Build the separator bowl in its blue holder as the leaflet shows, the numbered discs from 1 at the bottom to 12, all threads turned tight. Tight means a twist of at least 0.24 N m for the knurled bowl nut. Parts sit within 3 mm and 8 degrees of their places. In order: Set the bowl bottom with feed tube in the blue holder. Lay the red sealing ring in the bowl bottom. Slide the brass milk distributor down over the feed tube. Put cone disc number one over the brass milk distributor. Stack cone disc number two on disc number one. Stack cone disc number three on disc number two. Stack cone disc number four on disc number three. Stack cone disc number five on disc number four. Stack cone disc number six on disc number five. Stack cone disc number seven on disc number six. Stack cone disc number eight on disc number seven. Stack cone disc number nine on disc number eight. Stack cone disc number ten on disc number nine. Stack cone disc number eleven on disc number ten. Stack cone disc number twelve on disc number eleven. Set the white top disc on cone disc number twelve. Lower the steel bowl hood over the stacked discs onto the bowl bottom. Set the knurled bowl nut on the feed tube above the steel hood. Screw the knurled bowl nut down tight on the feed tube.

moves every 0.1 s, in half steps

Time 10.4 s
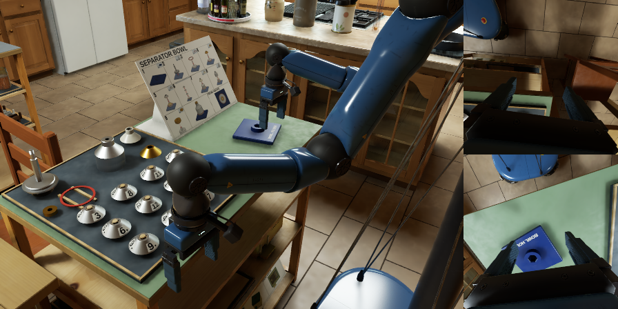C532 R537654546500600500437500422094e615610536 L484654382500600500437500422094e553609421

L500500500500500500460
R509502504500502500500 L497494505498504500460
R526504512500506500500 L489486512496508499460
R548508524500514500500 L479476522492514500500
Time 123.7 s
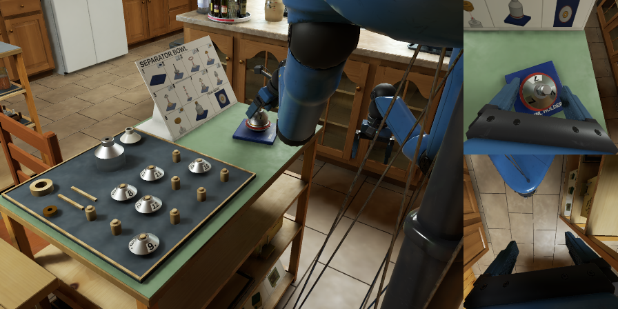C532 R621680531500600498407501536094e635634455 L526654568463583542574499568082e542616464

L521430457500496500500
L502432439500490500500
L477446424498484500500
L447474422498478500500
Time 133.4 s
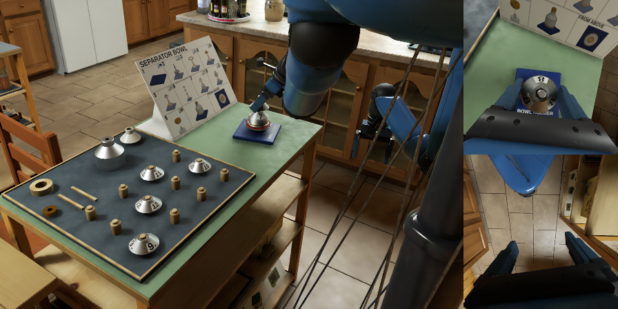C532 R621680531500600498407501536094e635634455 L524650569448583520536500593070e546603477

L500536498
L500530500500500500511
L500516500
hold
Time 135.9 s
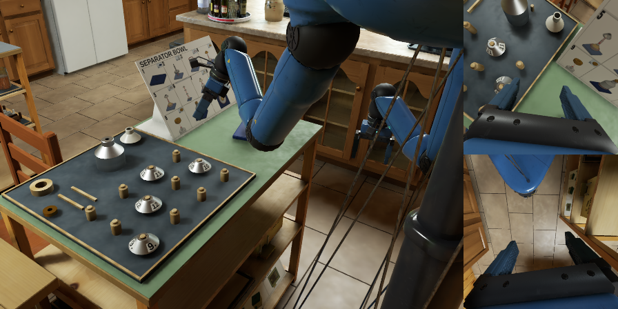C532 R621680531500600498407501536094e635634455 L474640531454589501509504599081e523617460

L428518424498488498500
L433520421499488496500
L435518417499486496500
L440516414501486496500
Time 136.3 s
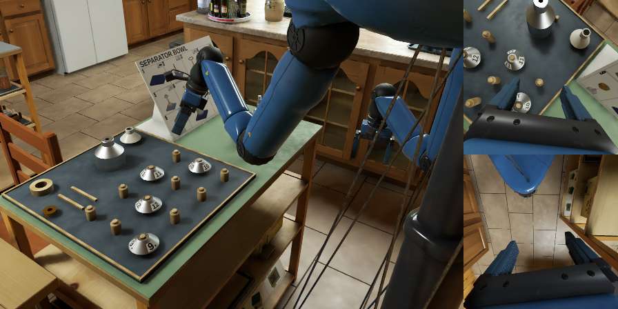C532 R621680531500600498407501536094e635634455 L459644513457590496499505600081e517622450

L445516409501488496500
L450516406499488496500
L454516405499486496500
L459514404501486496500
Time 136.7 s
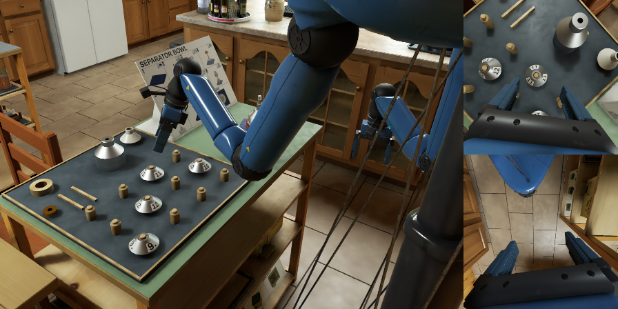C532 R621680531500600498407501536094e635634455 L447648493461592492490504599081e515626439

L465514401501486496500
L470514398501488496500
L477512395500486498500
L483510394500486498500
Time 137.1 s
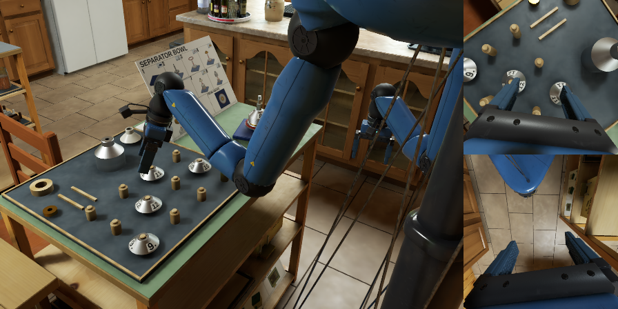C532 R621680531500600498407501536094e635634455 L441651470465593489480503598081e516629428

L489510394501486496500
L495508393503486496500
L501508394503486496500
L508506393500484498500
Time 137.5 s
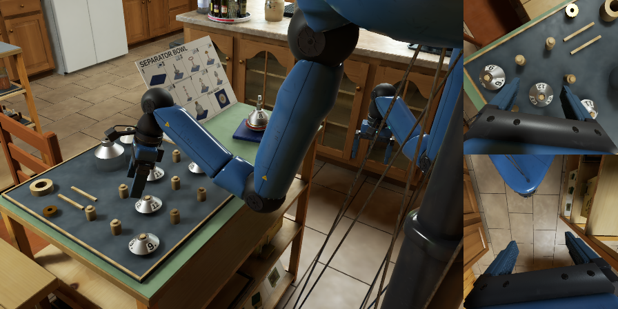C532 R621680531500600498407501536094e635634455 L440653446468594488470502595081e521632419

L517504395500484498500
L523504397502484498500
L528510404502486498500
L529516416502488498500
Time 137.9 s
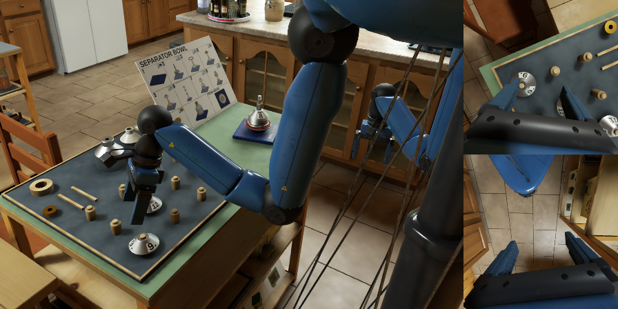C532 R621680531500600498407501536094e635634455 L445654424471595487459500591081e530634412

L521526445500490498500
L510530473
L504522493500498500500
hold
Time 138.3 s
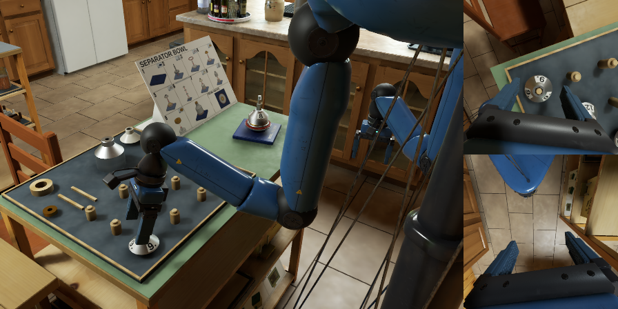C532 R621680531500600498407501536094e635634455 L448660416473595486455500589081e536634410

hold
hold
hold
L500512498
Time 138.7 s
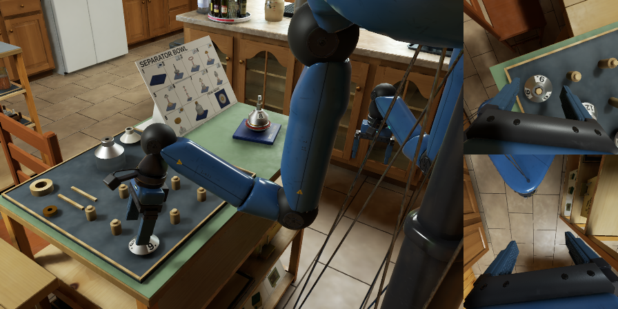C532 R621680531500600498407501536094e635634455 L448660416472595486455500589081e537634410

L498526498
L500536500
L500540500
L502538500
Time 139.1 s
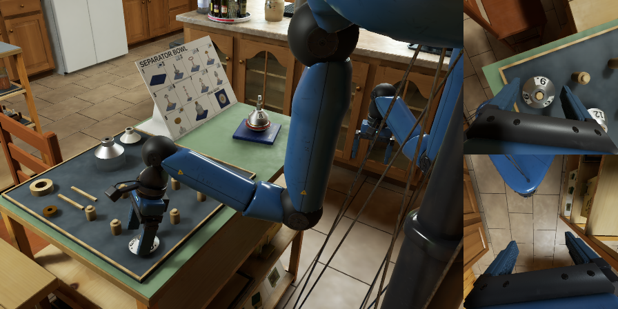C532 R621680531500600498407501536094e635634455 L448668416473595486455500589081e539634409

L500530498
L500516498
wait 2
L500498500500500500482
hold
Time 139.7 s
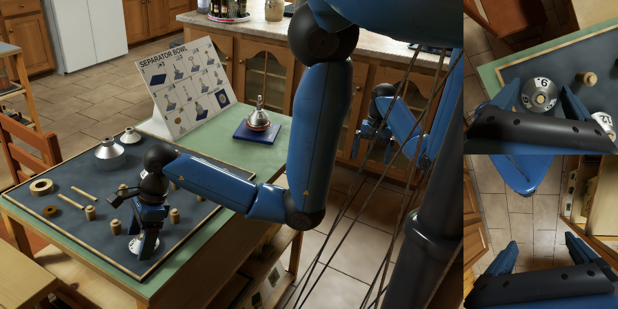C532 R621680531500600498407501536094e635634455 L448671416473595486455500589081e540634409

hold
hold
hold
hold
hold
L500500500500500500490
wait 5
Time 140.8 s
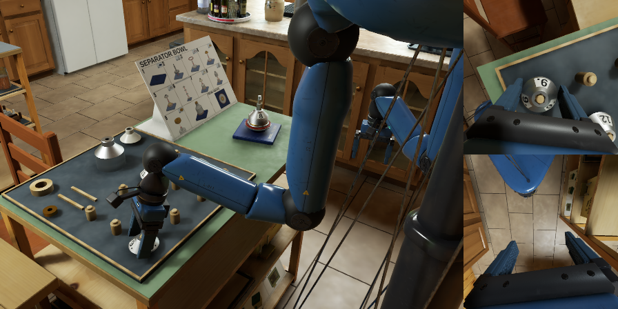C532 R621680531500600498407501536094e635634455 L448671416472595486455500589071e540634409

L500480500
L499460504
L497446524500504500500
L492444549498508500500
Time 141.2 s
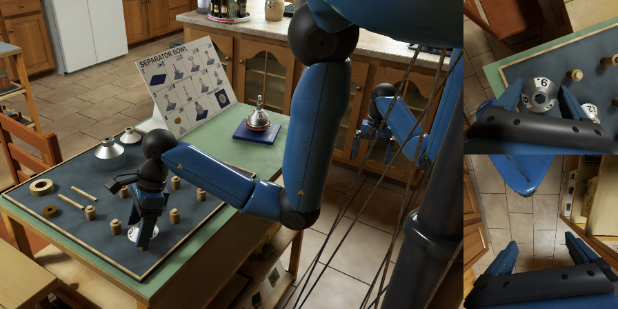C532 R621680531500600498407501536094e635634455 L447662419472595487457500590071e538634409

L490460580498512500500
L490478600500516498500
L494486609502518498500
L499486612502518500500
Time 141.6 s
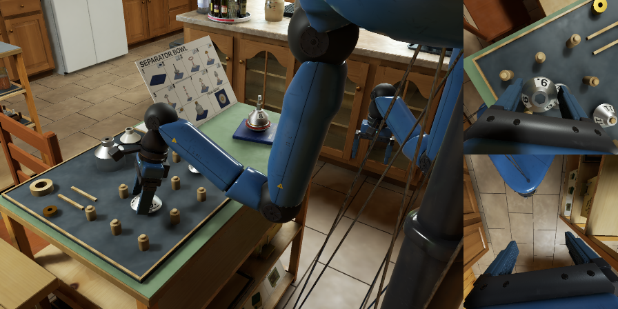C532 R621680531501600498407501536094e635634455 L445657441471595489468501595071e529634414

L508486610500518500500
L512486609500518498500
L519486608502516498500
L523484607502516498500
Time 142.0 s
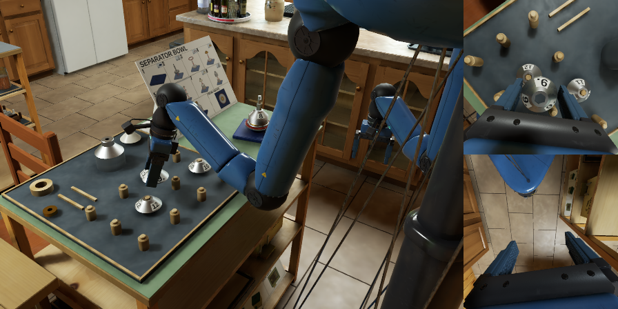C532 R621680531501600498407501536094e635634455 L449654465470595493480501598071e522632422

L529482606502516500500
L534482603502516500500
L541482600500516500500
L545482599500516498500
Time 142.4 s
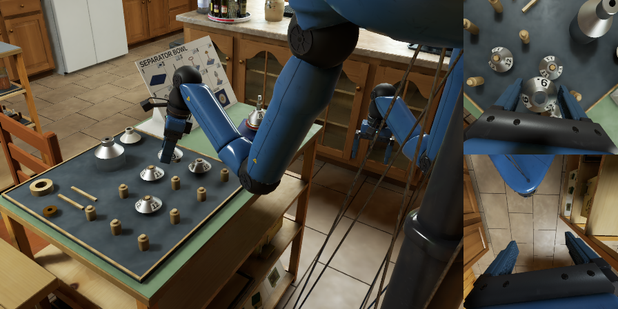C532 R621680531501600498407501536094e635634455 L456650488470595496492501600071e519629432

L550480596500516498500
L554480593502516500500
L561480590502516500500
L564478587500516500500
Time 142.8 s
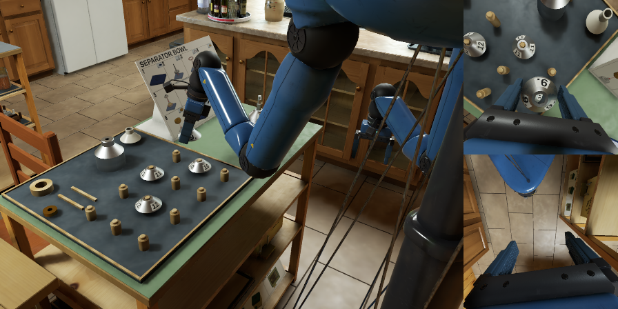C532 R621680531501600498407501536094e635634455 L469646509469595501504501600071e520625443

L569478584500516500500
L571478580502514498500
L576478577502514498500
L581478572500514500500
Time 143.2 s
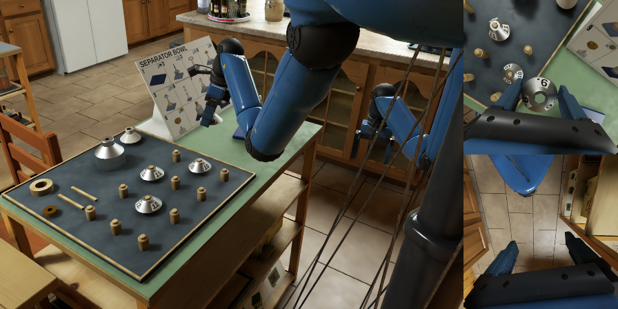C532 R621680531501600498407501536094e635634455 L485641527470595504515501599071e523621454

L584478568500514500500
L587480565500514500500
L584482566500512500500
L581486572502510498500
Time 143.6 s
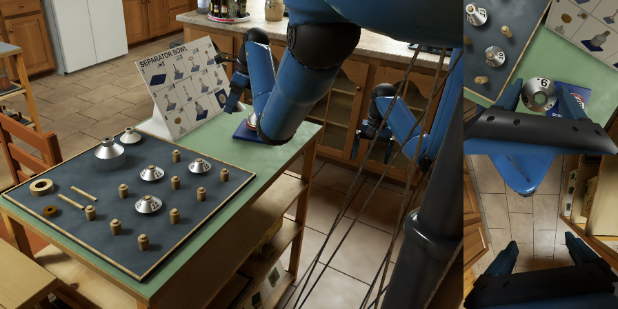C532 R621680531501600498407501536094e635634455 L503637542470595507525501597071e530615465

L578490577502510498500
L573492580502508500500
L565496583500506500500
L555500579
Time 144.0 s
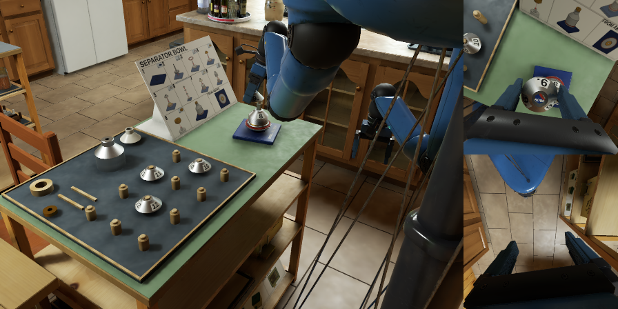C532 R621680531501600498407501536094e635634455 L519636560470595508530501595071e537604477

L540502563
L524504544
L510502522
hold
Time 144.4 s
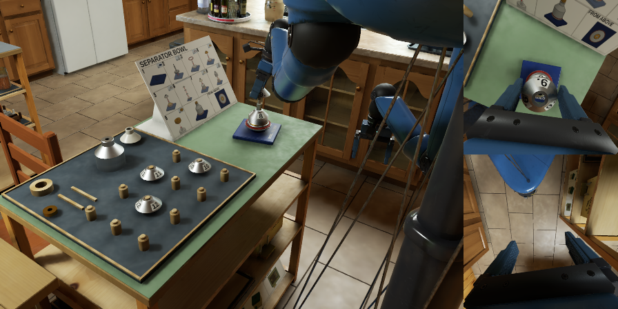C532 R621680531500600498407501536094e635634455 L523637568470595508530501595071e539595484

hold
hold
L500500500
hold
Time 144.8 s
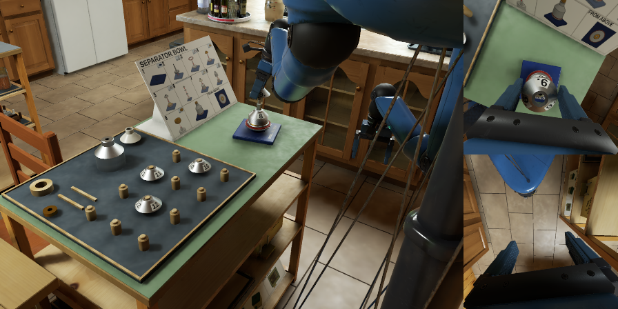C532 R621680531500600498407501536094e635634455 L523637568471595508530501595071e539595484

L500502500
L500516502502500500500
L500532502
L500542502
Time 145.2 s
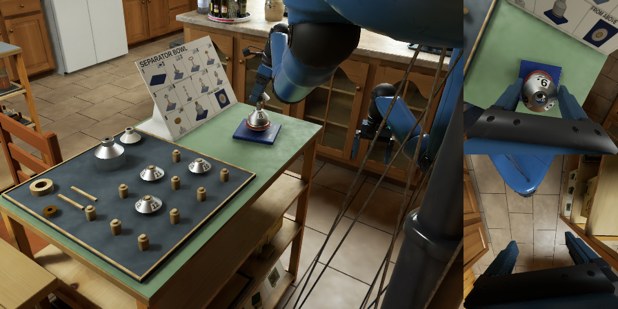C532 R621680531500600498407501536094e635634455 L523641569470595509530500595071e539595484

L500548502
L500548500
L500546500
L500542500
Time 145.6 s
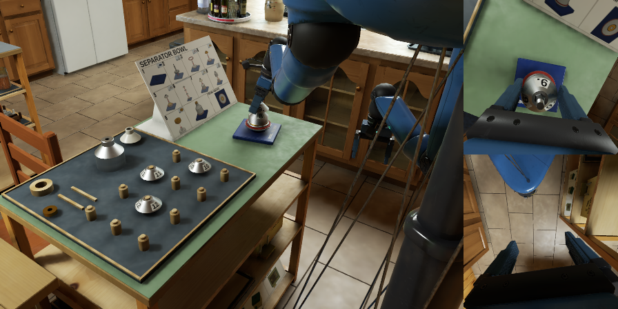C532 R621680531500600498407501536094e635634455 L523652569470595509530500595071e539596483

L500536498502498500511
L500520498
L500506500500500500500
hold
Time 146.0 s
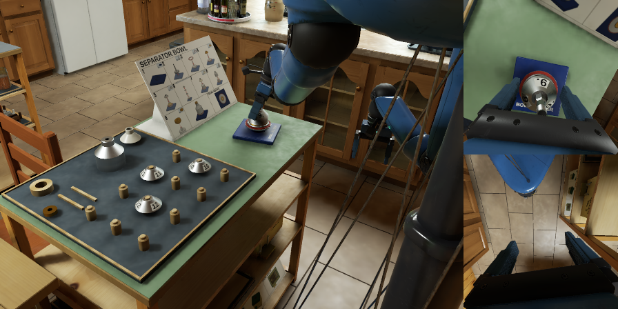C532 R621680531500600498407501536094e635634455 L523656569470595509529500596082e540596483

hold
L500500498
hold
hold
hold
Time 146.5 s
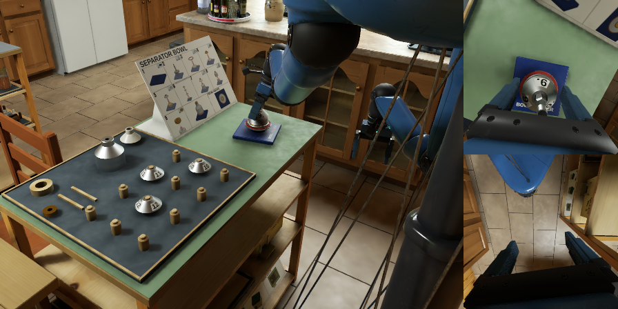C532 R621680531500600498407501536094e635634455 L523656569470595509529500596082e539596483

L502482498
L507462497
L511440496
L510422490
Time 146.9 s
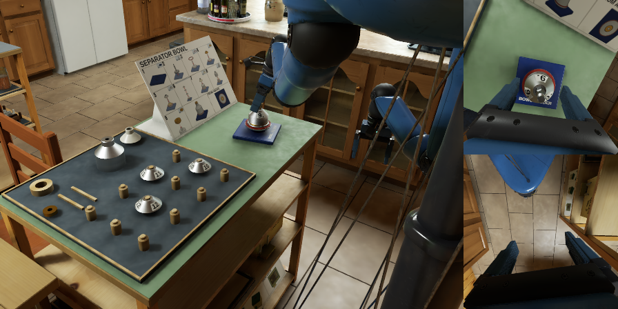C532 R621680531500600498407501536094e635634455 L525646568470595510529499596082e540597483

L499416475500498502500
L485424456501498504500
L464456437500496508500
L446492426500494510500
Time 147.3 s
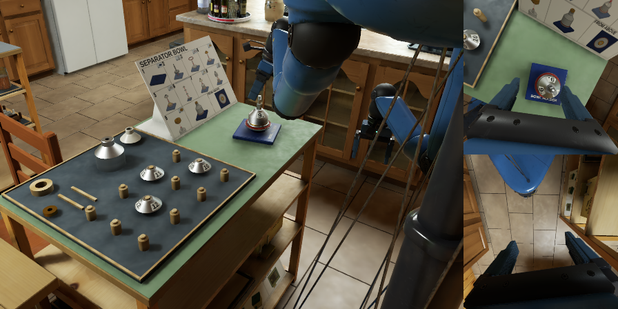C532 R621680531500600498407501536094e635634455 L520633557466594510527500596082e540603478

L436520422500494508500
L434534423502494509500
L436538426502494511500
L438538426500494510500
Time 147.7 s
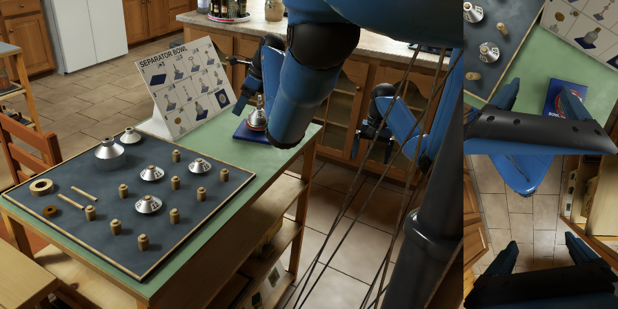C532 R621680531500600498407501536094e635634455 L506640540460591510523500597082e535617463

L440536426500496510500
L440536426502496509500
L438536426502494509500
L437538428500494510500
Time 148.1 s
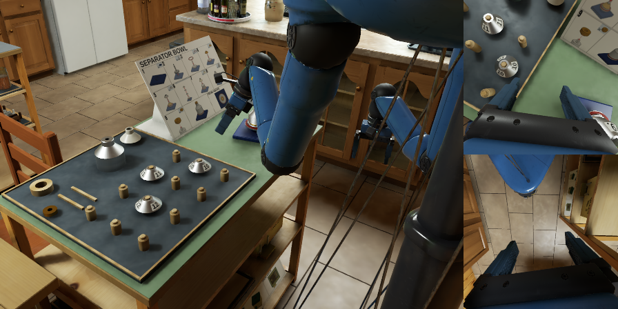C532 R621680531500600498407501536094e635634455 L493648524453588510520500598082e533626447

L439536428500494510500
L441536429502494509500
L443534431502496509500
L448530436502496509500
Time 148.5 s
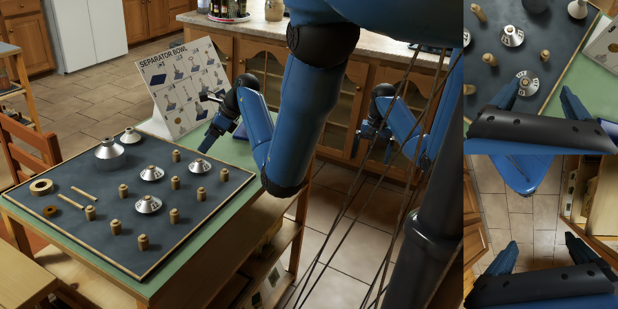C532 R621680531500600498407501536094e635634455 L480656509447584509516500599082e532631432

L461524451501496506500
L474516468
L487508485500498502500
L495502495
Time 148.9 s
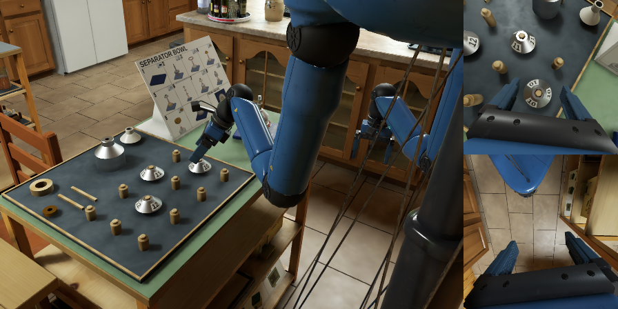C532 R621680531500600498407501536094e635634455 L475659503445583508514500599082e533633425

L500500500500500502500
hold
hold
hold
L500510498
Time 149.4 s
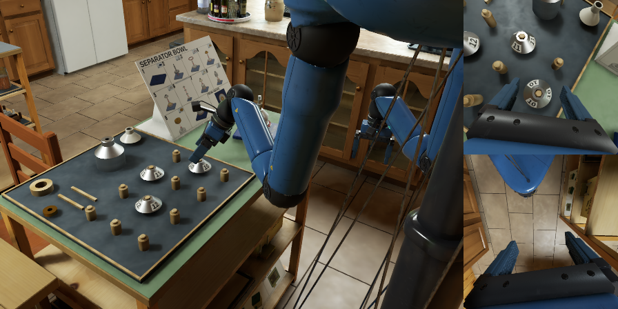C532 R621680531500600498407501536094e635634455 L475659503445583508514500599082e533633425

L500524498
L500536500
L500540500
L500536498
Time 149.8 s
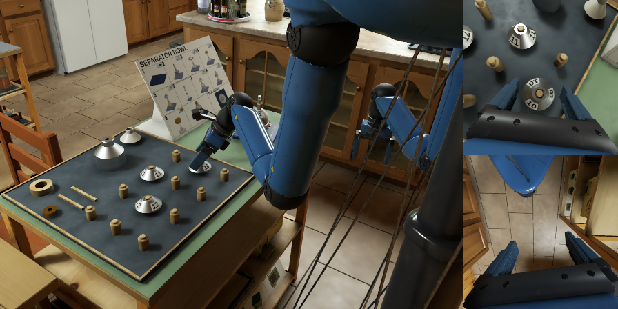C532 R621680531500600498407501536094e635634455 L475666503445583508514500599082e533633424

L500528498
L500516500
hold
hold
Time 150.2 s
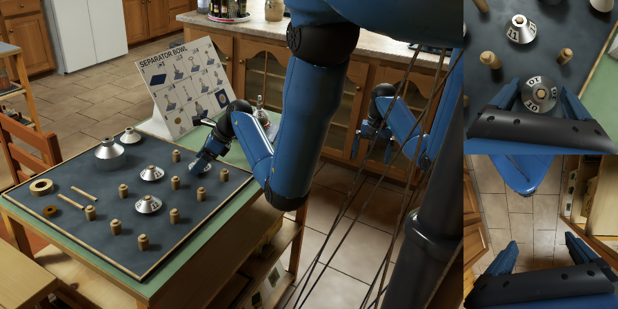C532 R621680531500600498407501536094e635634455 L475670502445583508514500599082e534633423

L502498500500500500481
hold
hold
hold
hold
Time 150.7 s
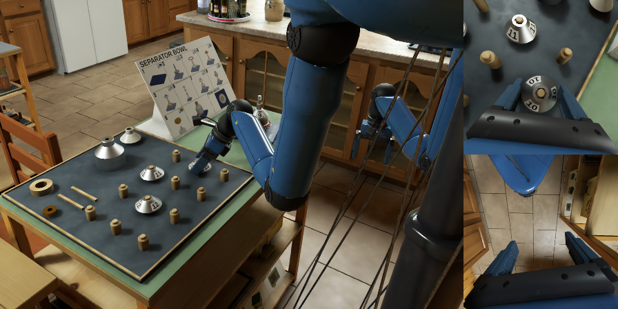C532 R621680531500600498407501536094e635634455 L475670502445583508514500599071e534633423

hold
hold
hold
L502480502500500500490
L503460505
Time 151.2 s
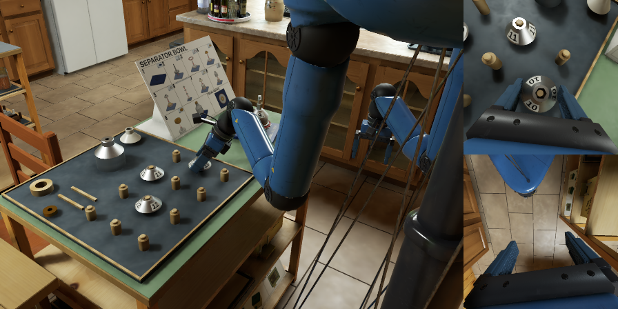C532 R621680531500600498407501536094e635634455 L475667503445583508514500599070e534633423

L506440509
L512426513500502500500
L514420519500504500500
L517420526500506500500
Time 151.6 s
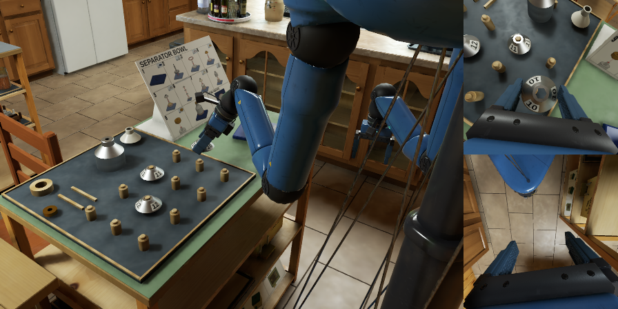C532 R621680531500600498407501536094e635634455 L478651506445583510517500599070e532632428

L524420533500510500500
L530424541500514500500
L539430551500518500500
L545436560498524500500
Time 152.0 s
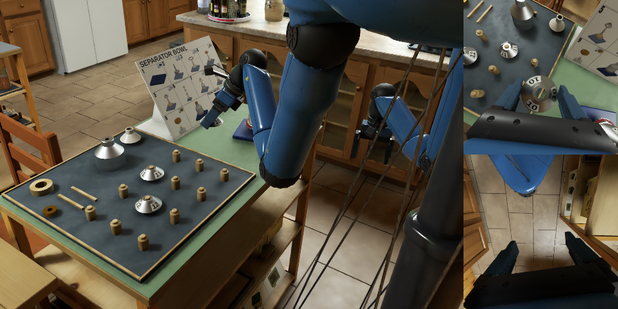C532 R621680531500600498407501536094e635634455 L486635516446583516528500596070e532629439

L551444570500528500500
L556454577500532500500
L561470580500534500500
L563484582500536500500
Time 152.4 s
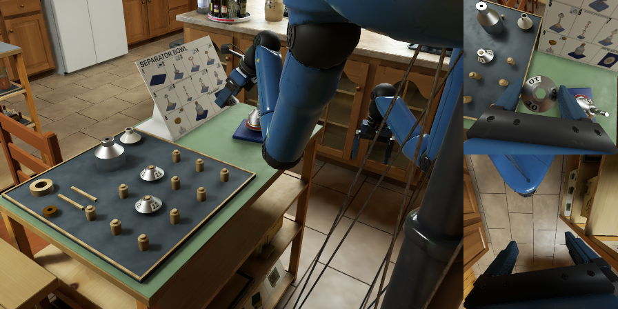C532 R621680531500600498407501536094e635634455 L498627533451583528551501586070e533624451

L564504585502538498500
L566518585502538498500
L566528585500534500500
L564530585500530500500
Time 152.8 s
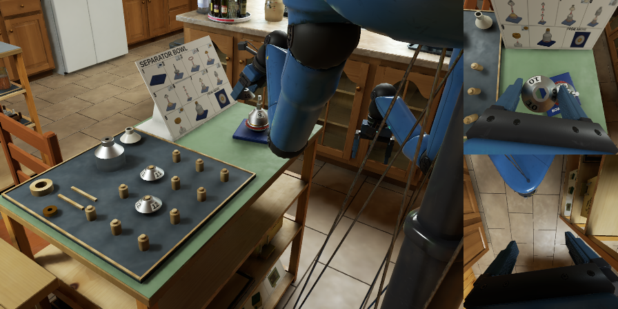C532 R621680531501600498407501536094e635634455 L512631552461583539572501570070e537620458

L565528583502522498500
L560522578502514498500
L545514558502508500500
L531508539
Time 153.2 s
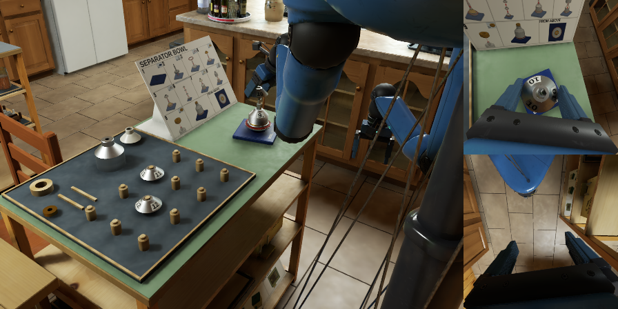C532 R621680531500600498407501536094e635634455 L524635567465583544578501562070e541614466

L514504519
L505500507500500498500
hold
hold
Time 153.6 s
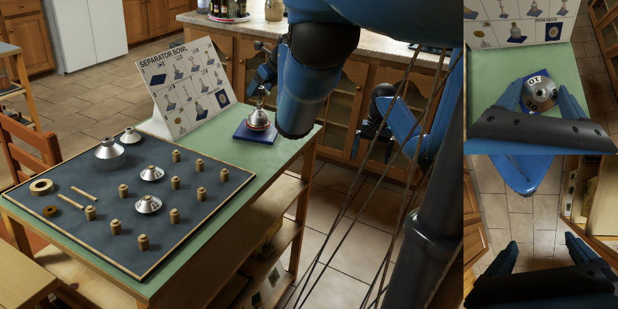C532 R621680531500600498407501536094e635634455 L525635569465583544578500562070e541613468

hold
hold
L500516498
L500534498
L500544500
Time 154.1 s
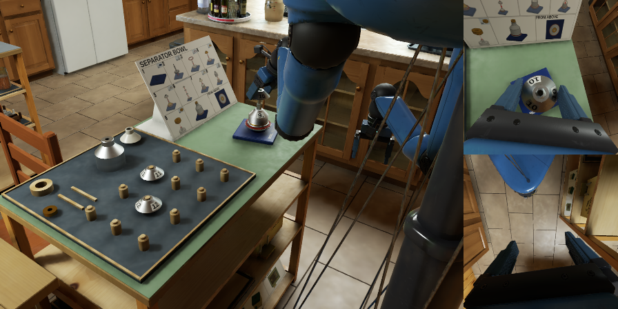C532 R621680531500600498407501536094e635634455 L525639569465583544578500562070e541613467

L500546500
L500548500
L500546500
L500542498
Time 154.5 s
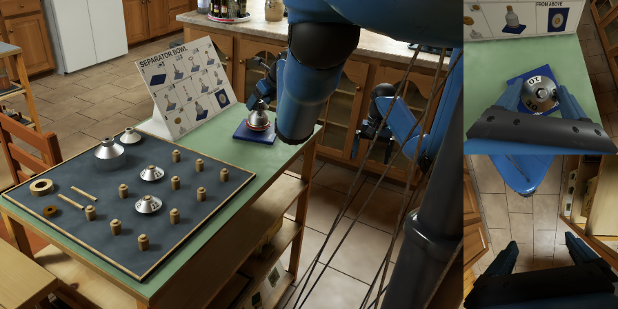C532 R621680531500600498407501536094e635634455 L525649569465583544578500562070e541615465

L500534498500500502511
L500520500
L500506500
hold
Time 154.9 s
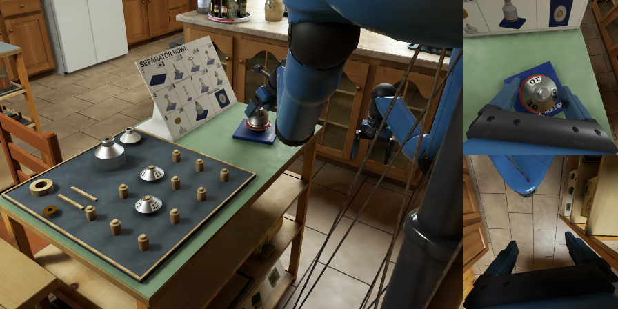C532 R621680531500600498407501536094e635634455 L525654569464583543578501562081e541615465

hold
hold
hold
L506484493
L512468482
